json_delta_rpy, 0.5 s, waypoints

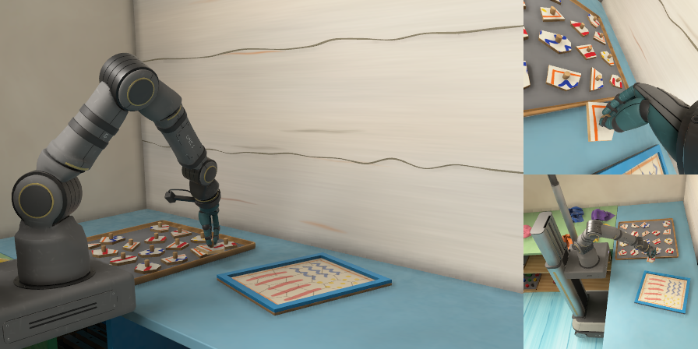R 483 54 833, -3 -4 -100, 80 59 -5, 5, tips 12 31 105, 17 47 105, 3 48 105. Base. Camera -424 -1091 1228, 68 71 -16, 72 -69 -3

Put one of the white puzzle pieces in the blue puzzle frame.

{"arm": {"position": {"x": -13.6, "y": -127.0, "z": -6.9}, "rotation": {"roll": 1.2, "pitch": -1.9, "yaw": -2.4}, "grip": 0.00, "thumb": {"thumb_x": -0.2, "thumb_y": 6.3, "thumb_z": -1.9}, "index": {"index_x": 0.6, "index_y": -3.3, "index_z": -0.4}, "middle": {"middle_x": 0.4, "middle_y": -3.5, "middle_z": -1.6}}, "base": {"forward": 0.1, "left": 0.0, "turn_left": 0.0}}
